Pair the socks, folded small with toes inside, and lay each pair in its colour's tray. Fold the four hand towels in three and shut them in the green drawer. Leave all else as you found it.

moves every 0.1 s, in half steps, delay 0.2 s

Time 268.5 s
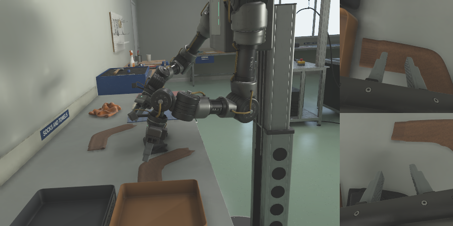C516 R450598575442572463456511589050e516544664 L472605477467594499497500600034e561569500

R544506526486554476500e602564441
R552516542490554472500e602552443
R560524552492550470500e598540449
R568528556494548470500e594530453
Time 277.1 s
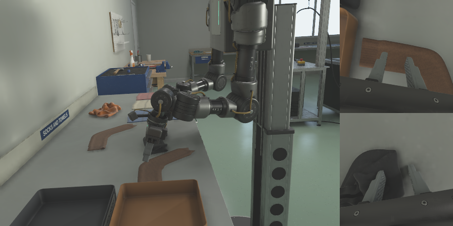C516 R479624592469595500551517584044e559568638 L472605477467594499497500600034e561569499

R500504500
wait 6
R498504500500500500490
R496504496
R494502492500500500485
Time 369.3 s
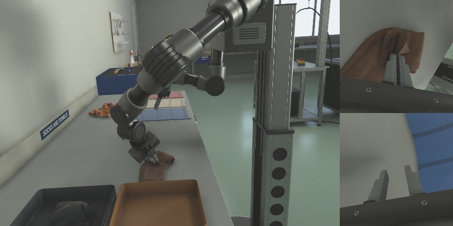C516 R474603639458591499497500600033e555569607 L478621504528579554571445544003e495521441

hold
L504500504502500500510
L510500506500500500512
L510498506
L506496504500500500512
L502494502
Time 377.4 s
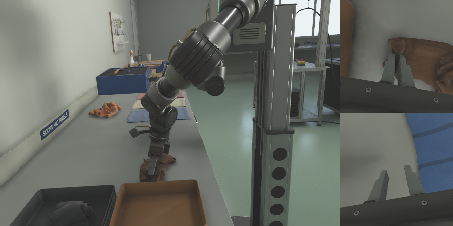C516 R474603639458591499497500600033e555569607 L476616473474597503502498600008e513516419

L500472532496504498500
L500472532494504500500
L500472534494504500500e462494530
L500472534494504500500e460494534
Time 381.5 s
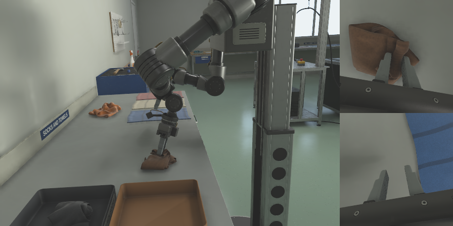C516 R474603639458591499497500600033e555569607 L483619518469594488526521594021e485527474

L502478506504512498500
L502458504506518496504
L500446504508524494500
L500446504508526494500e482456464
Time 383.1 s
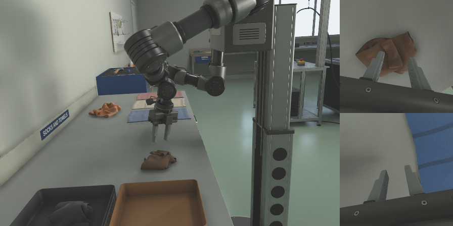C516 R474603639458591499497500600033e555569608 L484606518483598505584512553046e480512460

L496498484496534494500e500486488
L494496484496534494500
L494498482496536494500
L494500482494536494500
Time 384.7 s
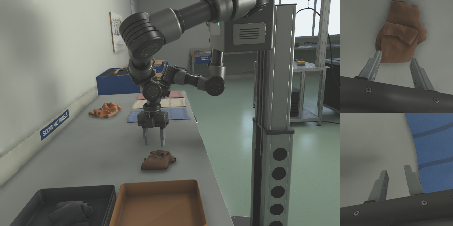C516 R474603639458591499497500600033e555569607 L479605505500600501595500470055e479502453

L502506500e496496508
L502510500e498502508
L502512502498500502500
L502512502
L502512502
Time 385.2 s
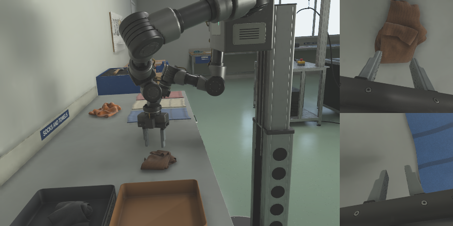C516 R474603639458591499497500600033e555569607 L479606505500600501595500470055e479502454

L502512500
L502512500
L502510500
L502510502500498500497
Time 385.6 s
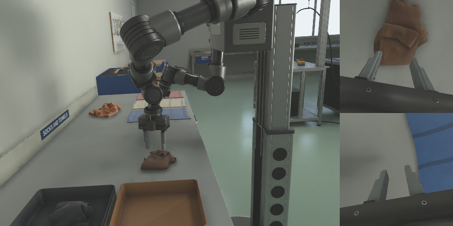C516 R474603639458591499497500600033e555569607 L480609505500600500595500470055e479504455

L502512502
L502512502
L502512500
L502512500
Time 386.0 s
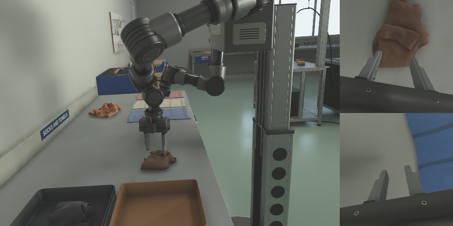C516 R474603639458591499497500600033e555569607 L480611505500600500596500471052e480506455

L502512500
L500512502
L500512502
L500512500
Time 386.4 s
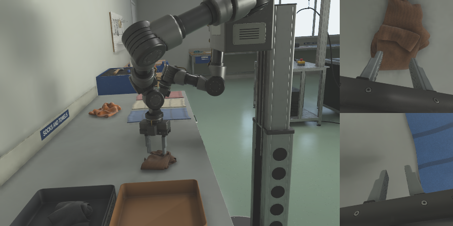C516 R474603639458591499497500600033e555569607 L481614505500600500596500471052e480508455

L502512498
L502512500
L500512500
L498510500
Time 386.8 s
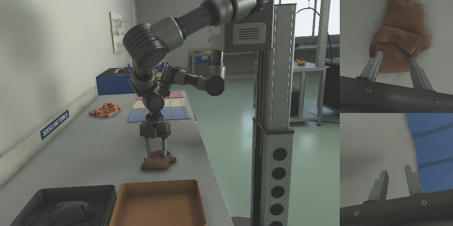C516 R474603639458591499497500600033e555569607 L480616505500600500596500471052e481509456

L500510500
L500512500
L502512500
L500512500
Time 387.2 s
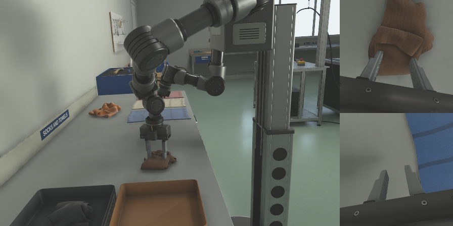C516 R474603639458591499497500600033e555569607 L480618505500600500596500471052e481511456

L500512500
L500512500
L500510500
L500508500
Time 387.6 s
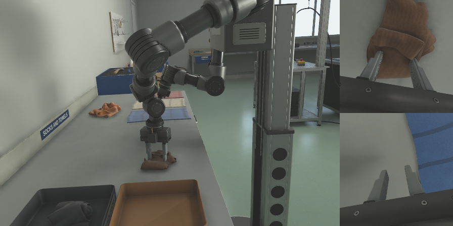C516 R474603639458591499497500600033e555569607 L481621505500600500596500471052e482513457

hold
hold
hold
hold
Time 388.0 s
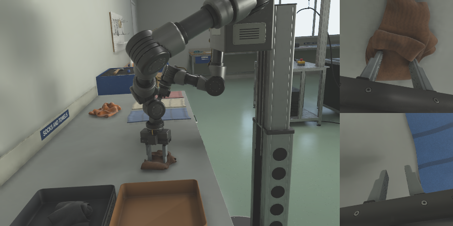C516 R474603639458591499497500600033e555569607 L481622505500600500596500471052e482514457

hold
hold
L500504500
hold
hold
L500504500
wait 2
L500504500
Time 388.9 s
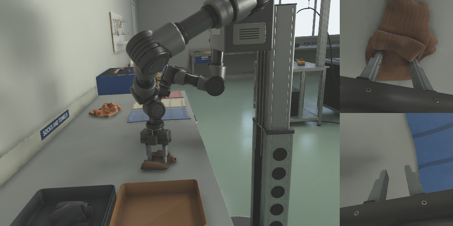C516 R474603639458591499497500600033e555569607 L480623505500600500596500471052e482514457

hold
hold
L500504500
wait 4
L500504500498500500488
hold
hold
hold
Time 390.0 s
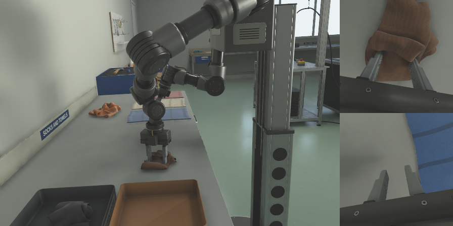C516 R474603639458591499497500600033e555569607 L481623505500600499596500471051e482514458

L500506500500500500490
hold
L500504500500500500497
hold
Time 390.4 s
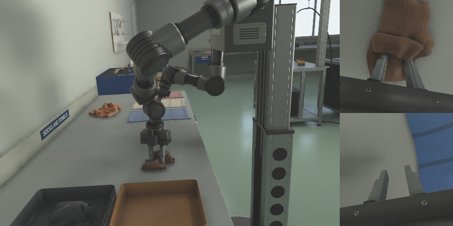C516 R474603639458591499497500600033e555569607 L481623505500600499596500471032e482514458

L500506500500500500490
L500506500500500500490
L500506500500500500490
L500504500500500500490
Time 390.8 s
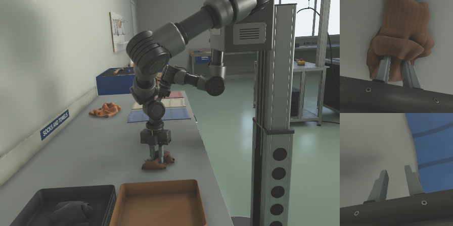C516 R474603639458591499497500600033e555569607 L480623505500600499596500471022e482514458

L500506500500500500493
L500506500500500500493
L500506500500500500495
L500504500500500500495
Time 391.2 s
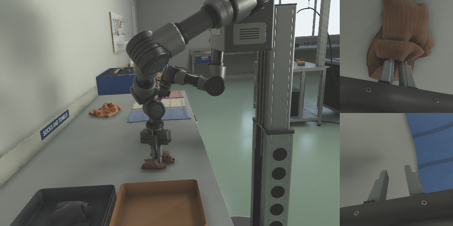C516 R474603639458591499497500600033e555569607 L480623505500600499596500471010e482514458

L500506500500500500495
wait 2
L500506500500500502515
hold
L500504500
hold
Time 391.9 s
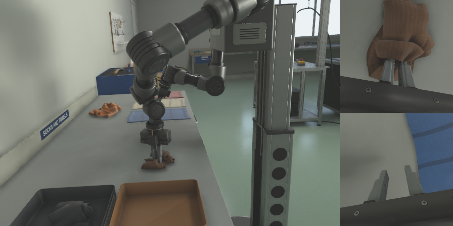C516 R474603639458591499497500600033e555569607 L480623506500600499596500471009e482514458

L502504498500500500515
hold
L502506498500500500517
hold
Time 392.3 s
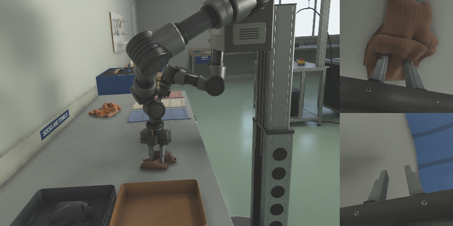C516 R474603639458591499497500600033e555569607 L480623506499600499596501471037e482514458

L502504500
hold
hold
L502504500500500498500
L502508500500500496500
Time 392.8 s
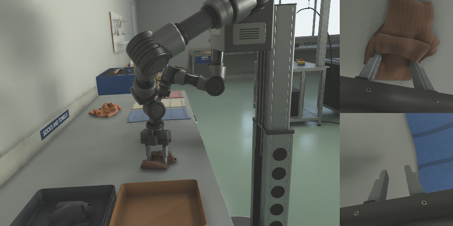C516 R474603639458591499497500600033e555569607 L480623505499600499596501471054e482515458

L502510500498500494500
L502510498
L502510498
hold
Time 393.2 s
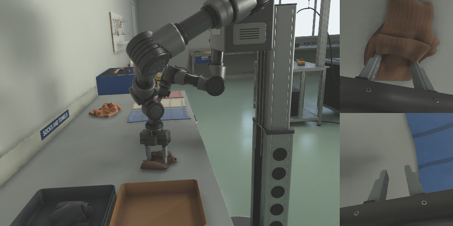C516 R474603639458591499497500600033e555569607 L480624505502600499596498471054e482515459

L504512498
hold
hold
hold
hold
L504514498
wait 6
L502512498
L502512500500500500492
L498512500
L494512502500500500490
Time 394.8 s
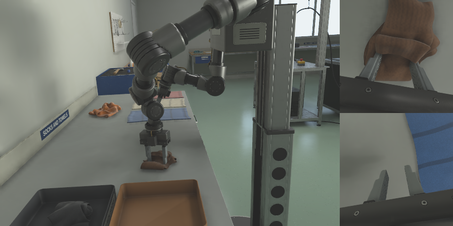C516 R474603639458591499497500600033e555569607 L480624505502600499596498472054e482515459

L490514502500502500490
L488514502500500500490
L488512502500500500490
L488512502500500502490
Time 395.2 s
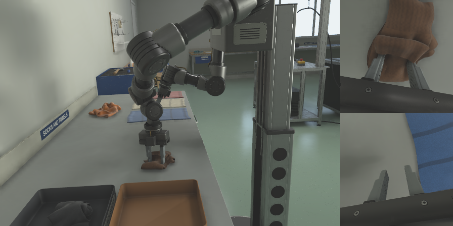C516 R475603639458591499497500600033e555569607 L479624506502600499596497471037e482515460

L486514502500500502490
L488514502500500502490
L492512502500500502490
L494512500500500500490
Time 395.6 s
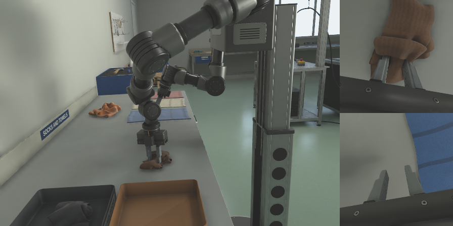C516 R475603639458591499497500600033e555569607 L478624506503600499596497471022e482515460

L496514500500500500490
L496514500500500502492
L498514498500500502492
L498514498500498502493
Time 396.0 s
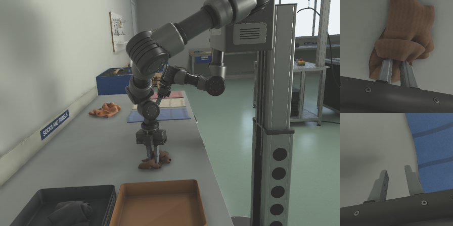C516 R475603639458591499497500600033e555569607 L477624507503600499596497471013e481514461

L498514498500498500494
L498514498500500500494
hold
hold
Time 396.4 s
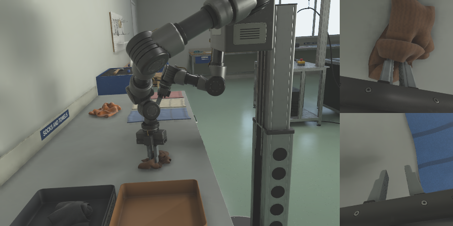C516 R475603639458591499497500600033e555569607 L477624507502600499596497471011e481515461

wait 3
L498498498
L498492496500500502500
L498490494
L500484496502500504500
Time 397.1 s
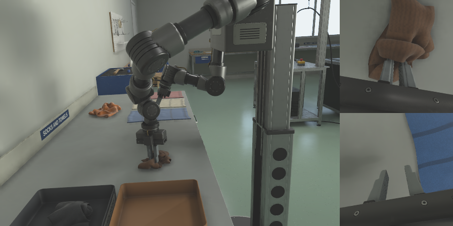C516 R475603639458591499497500600033e555569607 L477623507502600499596497471011e481514461

L500476498
L502474498
L500476496500500502500
L500478496
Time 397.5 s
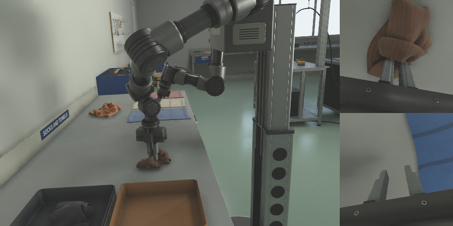C516 R474603639458591499497500600033e555569608 L477620506500600500596500471010e481512458

L500486498
hold
hold
hold
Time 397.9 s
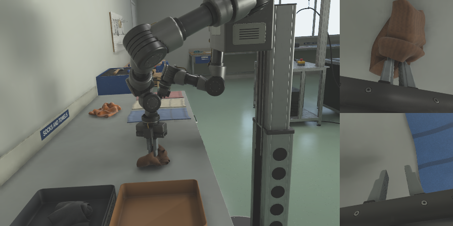C516 R474603639458591499497500600033e555569607 L477615505499600500596500471010e481509456

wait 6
L500490502
L502480506
L502474506
L504474506
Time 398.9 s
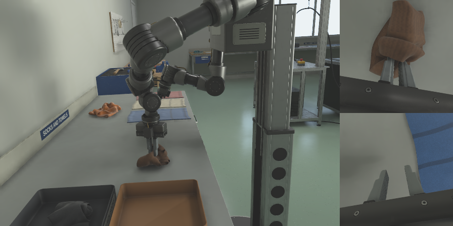C516 R474603639458591499497500600033e555569607 L477615505500600500596500471010e481509456

L504474506
L502474506
L502474506
L502476506
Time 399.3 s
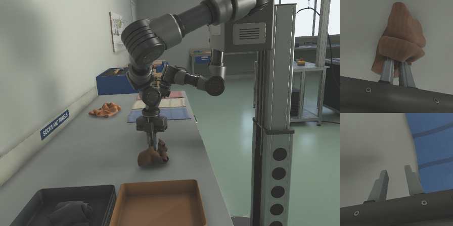C516 R474603639458591499497500600033e555569607 L477609507499600500596501471010e480506456

L502484504
hold
hold
hold
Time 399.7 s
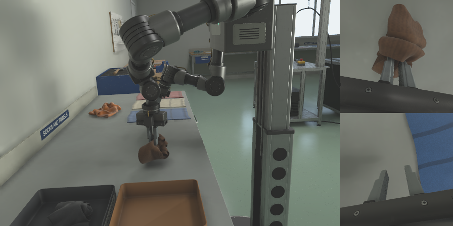C516 R474603639458591499497500600033e555569607 L478605508499600500596501471010e479503456

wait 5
L500480482e500478482
L500458466502500498500e504460460
L502448454502498498500e508452450
L504454452e514462446
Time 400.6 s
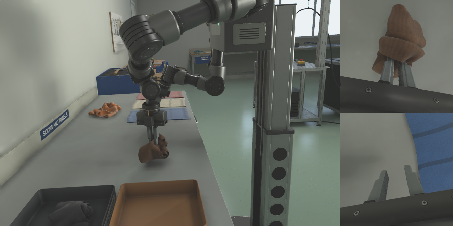C516 R474603639458591499497500600033e555569607 L478604507499600500596500471010e479502455

L502464448e518468448
L502474446
L502484440500498500500
L502492436
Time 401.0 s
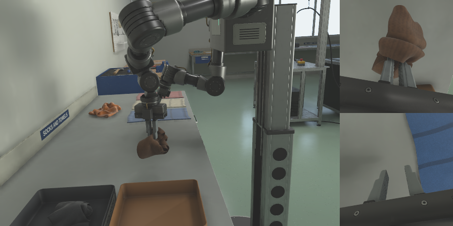C516 R474603639458591499497500600033e555569607 L478594497500600501596500472010e481494444

L503496426500498500500
L505498422
L505498416500498500500
L505498414e552482438
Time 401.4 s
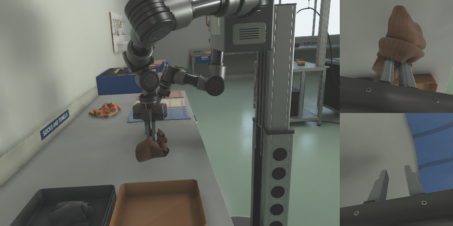C516 R474603639458591499497500600033e555569607 L478592484500600501596500473010e488491432

L505498412500498500500
L505498412
L505498410498498500500
L507500414
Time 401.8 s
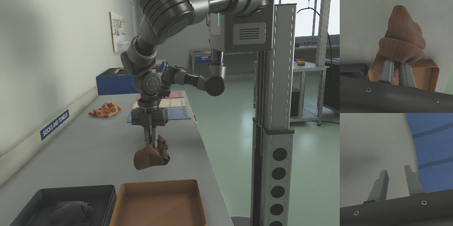C516 R474603639458591499497500600033e555569607 L479592467500600501596500473010e499488420

L505500418500498500500
L505500424500498500500
L502498430e538486474
L504500438
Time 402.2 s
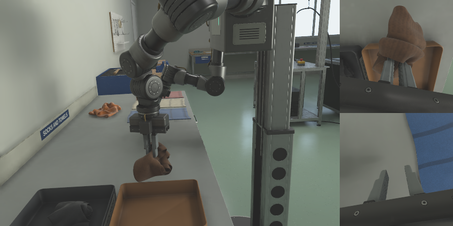C516 R474603639458591499497500600033e555569607 L480592449501600501597500474010e511486410

L504510446500498500500
L502522450
L502538454500498500500
L502550458
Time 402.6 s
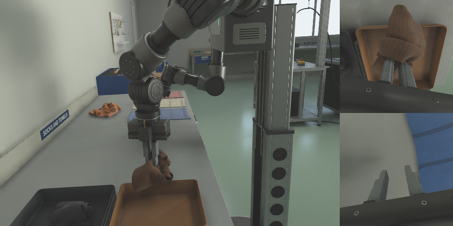C516 R474603639458591499497500600033e555569607 L481592437500600500597500475010e518484405

L502554464498498502500
L502550470498498502500
L500544478500498500500
L500538482
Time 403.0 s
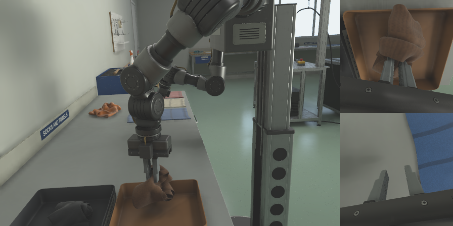C516 R474603639458591499497500600033e555569607 L482602427501600501597500476010e519488405

L500534484
L500534484498500500500
L498534486498500498500
L498532488
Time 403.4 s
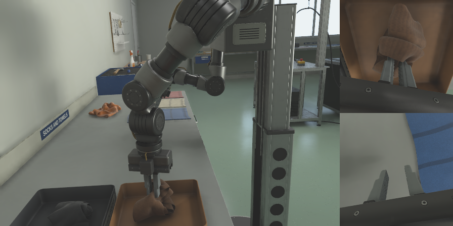C516 R474603639458591499497500600033e555569607 L482610423501600501597499477010e518493407

L496530490e484516514
L498528492
L496526494500500498500
L496524496
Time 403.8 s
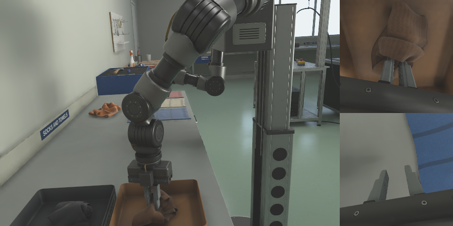C516 R474603639458591499497500600033e555569607 L481617420502600500597498477010e515497409

L498516498
hold
L500502498
hold
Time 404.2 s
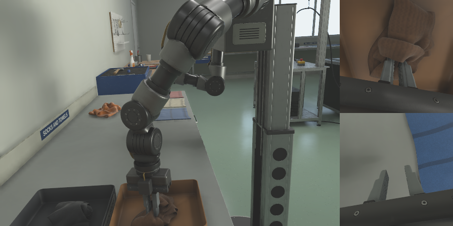C516 R474603639458591499497500600033e555569607 L480621419503600500597497477010e513500412

hold
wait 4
L500506498
hold
L500506500
